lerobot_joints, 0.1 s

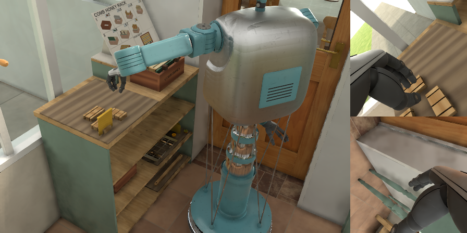R joints 31 13 -122 45 -110 76 -68, 60 -292 611, -85 -6 -52, 23 -93 -27, 96, tips 15 -12 123, 21 106 124, 4 106 125. L joints 96 104 -121 126 -152 54 -97, 335 506 963, 3 3 -100, -82 -57 -4, 19, tips 15 -30 124, 24 -63 125, 6 -64 126. Torso joints 389. Base. Camera -1049 853 1822, 74 -34 -58, -40 -91 3
{"right_j1.pos": 30.8, "right_j2.pos": 13.1, "right_j3.pos": -121.8, "right_j4.pos": 44.9, "right_j5.pos": -109.9, "right_j6.pos": 75.9, "right_j7.pos": -68.1, "right_grip.pos": 100, "right_thumb_x.pos": 15.0, "right_thumb_y.pos": -12.0, "right_thumb_z.pos": 123.1, "right_index_x.pos": 21.2, "right_index_y.pos": 105.7, "right_index_z.pos": 124.2, "right_middle_x.pos": 4.1, "right_middle_y.pos": 106.3, "right_middle_z.pos": 125.3, "left_j1.pos": 95.8, "left_j2.pos": 103.9, "left_j3.pos": -121.4, "left_j4.pos": 126.0, "left_j5.pos": -152.3, "left_j6.pos": 54.4, "left_j7.pos": -97.1, "left_grip.pos": 20, "left_thumb_x.pos": 14.7, "left_thumb_y.pos": -29.8, "left_thumb_z.pos": 124.2, "left_index_x.pos": 23.6, "left_index_y.pos": -63.4, "left_index_z.pos": 125.3, "left_middle_x.pos": 6.2, "left_middle_y.pos": -64.3, "left_middle_z.pos": 125.5, "t1.pos": 389.1, "forward.pos": 0.0, "left.pos": 0.0, "turn_left.pos": 0.0}

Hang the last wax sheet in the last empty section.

{"right_j1.pos": 30.8, "right_j2.pos": 13.1, "right_j3.pos": -121.8, "right_j4.pos": 44.9, "right_j5.pos": -109.9, "right_j6.pos": 75.9, "right_j7.pos": -68.1, "right_grip.pos": 100, "right_thumb_x.pos": 15.0, "right_thumb_y.pos": -12.0, "right_thumb_z.pos": 123.1, "right_index_x.pos": 21.2, "right_index_y.pos": 105.6, "right_index_z.pos": 124.3, "right_middle_x.pos": 4.0, "right_middle_y.pos": 106.3, "right_middle_z.pos": 125.3, "left_j1.pos": 92.2, "left_j2.pos": 112.9, "left_j3.pos": -118.4, "left_j4.pos": 124.4, "left_j5.pos": -150.2, "left_j6.pos": 46.5, "left_j7.pos": -105.3, "left_grip.pos": 20, "left_thumb_x.pos": 14.7, "left_thumb_y.pos": -29.9, "left_thumb_z.pos": 124.2, "left_index_x.pos": 23.5, "left_index_y.pos": -63.9, "left_index_z.pos": 125.3, "left_middle_x.pos": 6.2, "left_middle_y.pos": -64.0, "left_middle_z.pos": 125.5, "t1.pos": 389.1, "forward.pos": 0.0, "left.pos": 0.0, "turn_left.pos": 0.0}
